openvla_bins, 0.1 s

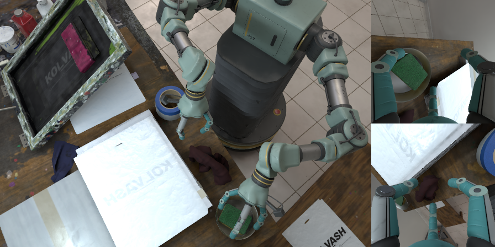R 14 16 959, -9 68 72, 56 -57 60, 69, tips 0 -43 146, 37 21 147, -37 21 146. L 157 297 873, -38 87 32, -32 20 -93, 123, tips 0 69 147, 61 -35 147, -60 -35 147. Camera 1029, 0 -40 -91

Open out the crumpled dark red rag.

128 128 128 128 128 128 126 128 128 128 128 128 128 128 128 128 128 125 129 131 131 129 189 128 123 128 125 130 128 132 130 128
